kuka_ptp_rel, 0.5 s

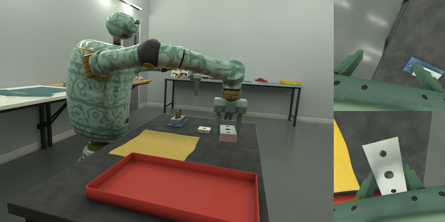R joints 116 38 -122 60 -97 92 -95, 625 -363 108, 0 -2 -100, 100 -10 0, 56. L joints 100 57 -79 97 134 -124 84, 518 325 162, 0 0 -100, 0 -100 0, 110. Torso joints 261. Base. Camera 483 -1226 347, -9 98 -20, 99 10 4

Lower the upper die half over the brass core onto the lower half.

R: PTP_REL {A1 2.52, A2 -1.74, A3 3.00, A4 20.57, A5 -3.29, A6 -2.21, A7 24.49}
R: GRIP(45.9)
